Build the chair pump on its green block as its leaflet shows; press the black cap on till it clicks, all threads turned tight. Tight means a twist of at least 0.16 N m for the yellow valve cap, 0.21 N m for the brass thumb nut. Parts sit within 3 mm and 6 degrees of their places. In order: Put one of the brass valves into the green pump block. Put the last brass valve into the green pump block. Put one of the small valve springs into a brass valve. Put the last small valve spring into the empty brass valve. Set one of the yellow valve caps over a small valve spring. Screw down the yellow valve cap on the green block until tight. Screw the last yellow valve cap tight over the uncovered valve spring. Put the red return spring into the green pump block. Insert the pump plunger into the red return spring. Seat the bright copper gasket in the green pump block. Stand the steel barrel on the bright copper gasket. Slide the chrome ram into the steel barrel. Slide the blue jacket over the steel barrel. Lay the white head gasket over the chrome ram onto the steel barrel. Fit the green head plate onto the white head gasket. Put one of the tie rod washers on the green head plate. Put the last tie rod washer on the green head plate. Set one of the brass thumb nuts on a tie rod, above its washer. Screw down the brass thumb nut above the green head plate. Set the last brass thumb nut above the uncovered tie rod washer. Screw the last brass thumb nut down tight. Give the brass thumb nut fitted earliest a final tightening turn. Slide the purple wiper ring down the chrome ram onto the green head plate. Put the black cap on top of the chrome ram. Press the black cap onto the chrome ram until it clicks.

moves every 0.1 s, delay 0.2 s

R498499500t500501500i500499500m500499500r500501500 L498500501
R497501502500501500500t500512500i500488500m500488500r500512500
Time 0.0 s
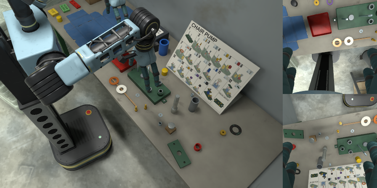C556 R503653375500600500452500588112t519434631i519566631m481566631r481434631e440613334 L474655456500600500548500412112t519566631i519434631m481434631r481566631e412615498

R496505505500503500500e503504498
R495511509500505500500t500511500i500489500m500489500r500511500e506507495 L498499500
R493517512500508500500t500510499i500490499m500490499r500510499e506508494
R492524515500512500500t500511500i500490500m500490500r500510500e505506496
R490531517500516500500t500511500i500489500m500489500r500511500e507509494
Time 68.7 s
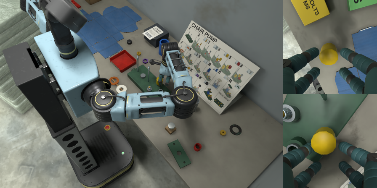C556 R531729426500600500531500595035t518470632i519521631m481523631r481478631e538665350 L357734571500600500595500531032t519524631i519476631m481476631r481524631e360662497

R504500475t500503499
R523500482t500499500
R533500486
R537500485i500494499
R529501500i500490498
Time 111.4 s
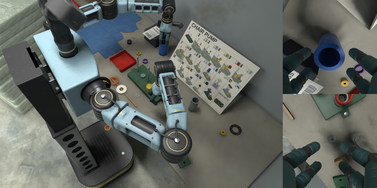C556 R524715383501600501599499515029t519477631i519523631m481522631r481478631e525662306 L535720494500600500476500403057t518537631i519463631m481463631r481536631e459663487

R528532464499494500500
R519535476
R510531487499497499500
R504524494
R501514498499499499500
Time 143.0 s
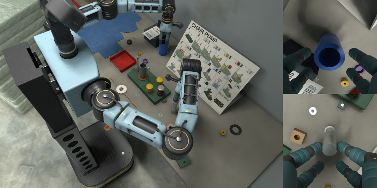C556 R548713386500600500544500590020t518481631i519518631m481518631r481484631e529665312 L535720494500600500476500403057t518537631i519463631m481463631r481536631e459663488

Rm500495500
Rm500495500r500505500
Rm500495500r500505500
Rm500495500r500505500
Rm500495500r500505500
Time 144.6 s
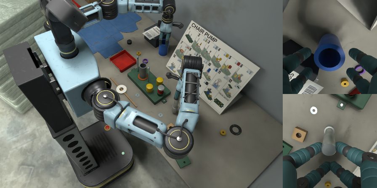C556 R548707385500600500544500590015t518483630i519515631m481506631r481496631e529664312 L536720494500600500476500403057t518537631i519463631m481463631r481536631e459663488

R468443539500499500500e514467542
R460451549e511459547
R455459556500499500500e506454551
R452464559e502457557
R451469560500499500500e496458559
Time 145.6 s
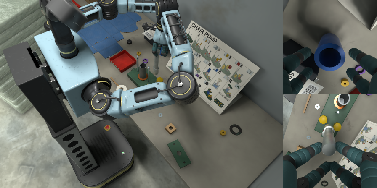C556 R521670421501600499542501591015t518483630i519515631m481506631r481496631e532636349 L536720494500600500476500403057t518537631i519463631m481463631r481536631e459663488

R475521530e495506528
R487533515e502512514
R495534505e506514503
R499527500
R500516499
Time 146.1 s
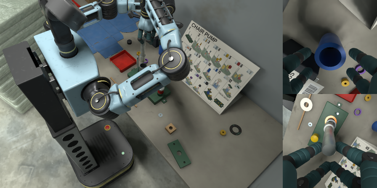C556 R508673438500600499541501591015t518483630i519515631m481506631r481496631e528633366 L535720494500600500476500403057t518537631i519463631m481463631r481536631e459663488

hold
hold
hold
hold
hold
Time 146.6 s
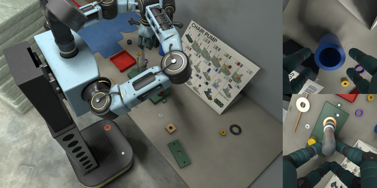C556 R508680438500600500541500591015t518483630i519515631m481506631r481496631e529636366 L535720494500600500476500403057t518537631i519463631m481463631r481536631e459663488

hold
R498498499
R498498498i500473485
hold
R499498498
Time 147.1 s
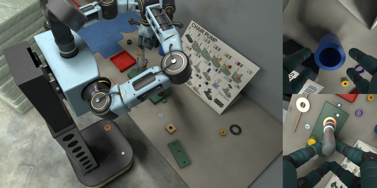C556 R508680438500600500541500591015t518483630i519515631m481506631r481496631e529636366 L535720494500600500476500403057t518537631i519463631m481463631r481536631e459663488

hold
hold
R499499500501500500500
R500499501
hold
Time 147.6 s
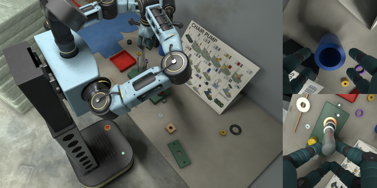C556 R508680438500600500541500591015t518483630i519515631m481506631r481496631e529636366 L535720494500600500476500403057t518537631i519463631m481463631r481536631e459663488

R500499500
R499500499
R499501499
R499501499
R499503499
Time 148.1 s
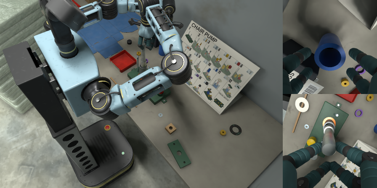C556 R508681439500600500541500591015t518483630i519515631m481506631r481496631e529637366 L535720494500600500476500403057t518537631i519463631m481463631r481536631e459663488

R499509499
R499516499
R499523499
R499529499
R499532499
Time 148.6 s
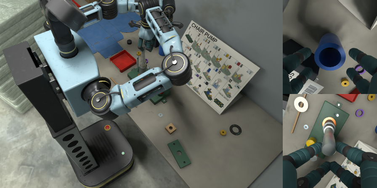C556 R508684439500600500541500591015t518483630i519514631m481506631r481496631e530638366 L535720494500600500476500403057t518537631i519463631m481463631r481536631e459663488

R499533499e504513501
R498529499e503511501
R499524499e503510500
R498515499e502507500
hold
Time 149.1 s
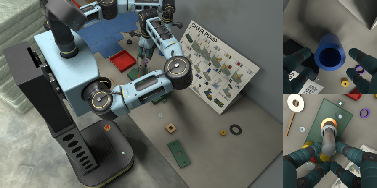C556 R508699439500600500541500591015t518483630i519514631m481506631r481496631e532644366 L535720494500600500476500403057t518537631i519463631m481463631r481536631e459663488

hold
hold
hold
R500500499t500512496i499479490m500481489r500520489 L498505499
Rt500504499i500493497m500493497r500507497 L498510499t500496500i500503500m500504500r500497500
Rt500499500i500501500m500501500r500499500 L498514499i500507500m500507500r500493500
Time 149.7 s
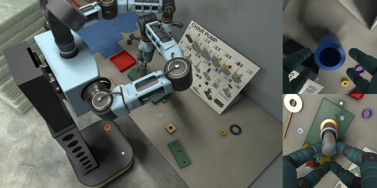C556 R508702439500600500541500591015t518483630i519514631m481506631r481496631e532645366 L535720494500600500476500403057t518537631i519463631m481463631r481536631e459663488

Rt500497500i500503500m500503500r500497500 L498514499t500496500i500505500m500505500r500495500
Rt500495500i500505500m500505500r500495500 L499510499t500495500i500505500m500505500r500495500
Rt500491500i500508500m500514500r500485500 Lt500495500i500505500m500505500r500495500
Rt501491500i500506500r500485500 Lt500495500i500505500m500505500
Rt501497500i500503500m500511500 Lt501500500i500501500m500500501r500499500
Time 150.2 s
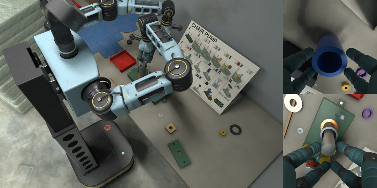C556 R508702438500600500541500591022t518479631i519517631m481509631r481492631e533645366 L535725494500600500476500403048t518532631i519468631m481468631r481531631e459666488

Rt500504501 Lt500495499i500509498m500509498r500492498
L498500499t500489498i500518496m500518496r500483496
R499499500t500504500 Lt500484496i500525493m500525493r500476493
R499498500 L498498499i500523493m500523493
R499490499 L498490498
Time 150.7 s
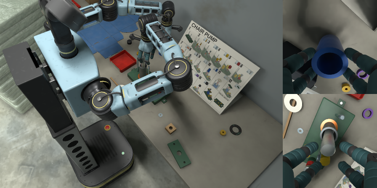C556 R508702439500600500541500591031t518476631i519523631m481522631r481478631e533645366 L535726494500600500476500403042t519529631i519471631m481471631r481529631e459666488

R499481498t500494500i500506500m500506500r500494500 L496478495
R501474492500501500500t500482500i500517500m500518500r500482500 L491462486
R504474483500503500500i500517500 L484450475500501499500
R510485466500505500500 L478444464
R517498450500507500500e510502450 L473442457500502500500
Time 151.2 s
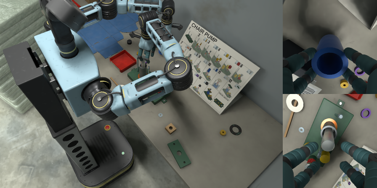C556 R508698438500600501541500591040t519472631i519527632m481527631r481473631e532644365 L535720492500600500476500403040t519528631i519472631m481472631r481528631e457663489

R521512438500510500500e510509437 L471443452
R523520432499511500500e506513431 L470444450499503501500
R523525431499512500500e501519428 L470444450
R523526431499513500500e494521426 L470444450499503501500
R523526431499514500500e487523427 L469445450e498470492
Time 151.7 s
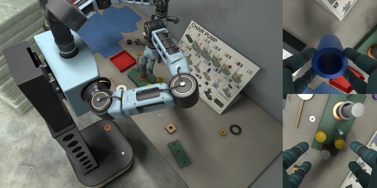C556 R516698416500600501552499586064t519460631i519540631m481540631r481460631e535646339 L523695474501600500473501404040t519528631i519472631m481472631r481528631e450651496

R522526431499514500500e479524428 L469445450500502501500e497464489
R522526431499515500500 L469448450500502501500e495459485
R522527431499515500500 L470452452500502501500e495460483
R523527431499515500500 L472462455e496468484
R523527431498515500500 L475475461499501501500
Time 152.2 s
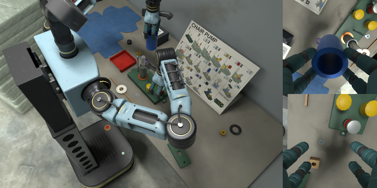C556 R525707391500600502566499575064t519460631i519540631m481540631r481460631e529654314 L513675456501600501470501405040t519528631i519472631m481472631r481528631e448640493

R523527432498514500500 L481497471499501501500
R523527432498514500500 L487520481
R523527432499514500500 L493542491
R522527432499513499500e448514471 L497556497499501500500
R521528434499512499500e454511478 L498558500
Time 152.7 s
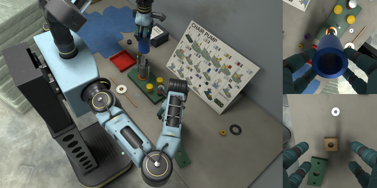C556 R535719363499600501580500560064t519460631i519540631m481540631r481460631e509664290 L504668440500600501468501405040t519528631i519472631m481472631r481528631e447632489

R519530438498511499500e463509485 L498552500
R516531449498509500500e474506490 L498539500
R512531461499507500500 L498527500
R507527476 L498515500
R503522487499503499500
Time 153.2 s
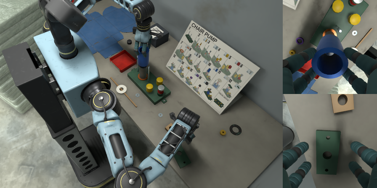C556 R544731337500600501589500546064t519460631i519540631m481540631r481460631e491669281 L503690440500600500468500405040t519528631i519472631m481472631r481528631e448641493

R500513495
Lt499486496i501522493m501522493r501479493
Li501522493m501522493r501479493
R499500500 Li501522493m501522493r501479494
Li501522493m501523493r501479494
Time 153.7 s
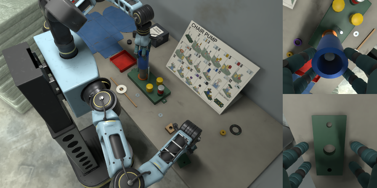C556 R546739331500600500591500542064t519460631i519540631m481540631r481460631e490669281 L503694440500600500468500405040t519528631i519472631m481472631r481528631e449642494

Li501522493m501523493r501479494
Li501522493m501523493r501479494
Li501522493m501522493r501479494
R499498502 L499499501i501522493m501522493r501479494
Li501522493m501523493r501479494
Li501522493m501523493r501479494
Li501522493m501523493r501479494
Li502522493m502523493r502479494
Li502522493m502523493r502479494
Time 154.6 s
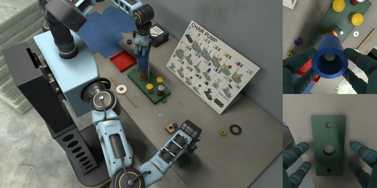C556 R546739331500600500591500542064t519460631i519540631m481540631r481460631e490669281 L503694440500600500468500405040t519528630i519472631m481472631r481527630e449642494

Li502522493m502523493r502479494
L498500501i502522493m502523493r502479494
Li502522493m502523493r502479494
L498501502i502522493m502523493r502479494
L498502501501500500500i502522493m502523493r502479494
L498503501i502522493m502523493r502479494
L498504500i502522493m502523493r502479494
L498503500500500500500i502522493m502523493r502479494
L498504500t499486497i502522493m502523493r502479494
